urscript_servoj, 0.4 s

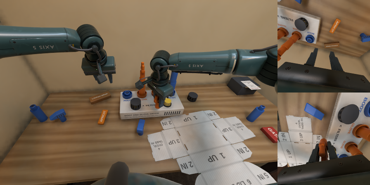R joints 96 34 -103 96 -90 83 -52, 484 -157 146, 3 -9 -100, 92 39 0, 24. L joints 110 23 -107 90 -92 72 -114, 560 74 239, 37 -1 -93, 2 100 0, 39. Torso joints 366. Base. Head -8 41. Camera 114 -11 542, 75 -11 -66, -14 -99 0
servoj([1.6758, 0.6010, -1.7975, 1.6832, -1.5756, 1.4545, -0.8989]) # right
rq_move(198) # right
servoj([1.9112, 0.3943, -1.8718, 1.5630, -1.6041, 1.2485, -1.9816]) # left
rq_move(164) # left
set_torso([0.366])
set_base([0.000, 0.000, 0.0000])
set_head([-0.1411, 0.7143])

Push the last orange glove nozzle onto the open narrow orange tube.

servoj([1.6776, 0.6036, -1.7972, 1.6920, -1.5769, 1.4549, -0.8926]) # right
rq_move(212) # right
servoj([1.9141, 0.3967, -1.8713, 1.5705, -1.6051, 1.2494, -1.9767]) # left
set_base([0.036, 0.006, -0.0079])
